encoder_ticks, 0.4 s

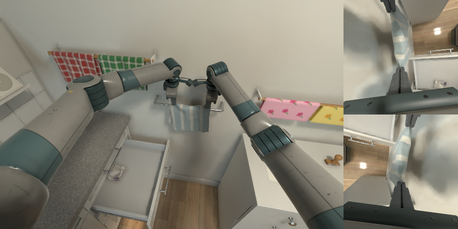R joints 64 3 -42 59 31 -94 -57, 831 -67 1130, 31 1 -95, 95 1 31, 3. L joints 82 18 -86 64 69 -75 -42, 829 123 1129, 31 0 -95, -95 -1 -31, 2. Torso joints 941. Base. Head 10 42. Camera 141 15 1672, 73 13 -67, 17 -99 0
2777,2082,1570,2719,2399,977,1398,3,2976,2251,1070,2771,2831,1194,1574,2,941,0,0,2048,2161,2526

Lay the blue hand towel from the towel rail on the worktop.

2779,2082,1570,2720,2400,974,1398,4,2977,2252,1071,2774,2831,1192,1575,4,941,0,0,2048,2159,2526
